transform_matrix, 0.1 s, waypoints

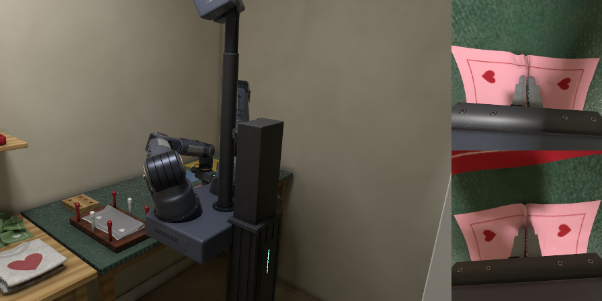R 327 -466 13, 0 0 -100, -100 6 0, 2. L 336 -307 13, 0 0 -100, 100 -6 0, 2. Base. Camera -712 883 680, 59 -76 -27, -78 -62 4
right matrix: -0.061 -0.998 0.002 0.327 -0.998 0.061 0.001 -0.466 -0.002 -0.002 -1.000 0.013; gripper: 0.002
left matrix: 0.056 0.998 0.002 0.336 0.998 -0.056 -0.002 -0.307 -0.001 0.002 -1.000 0.013; gripper: 0.002
base: 0.000 0.000 0.000

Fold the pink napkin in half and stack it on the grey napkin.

right matrix: -0.051 -0.999 -0.002 0.326 -0.999 0.051 0.000 -0.465 0.000 0.002 -1.000 0.010; gripper: 0.000
left matrix: 0.048 0.999 -0.003 0.335 0.999 -0.048 0.001 -0.306 0.001 -0.003 -1.000 0.009; gripper: 0.000
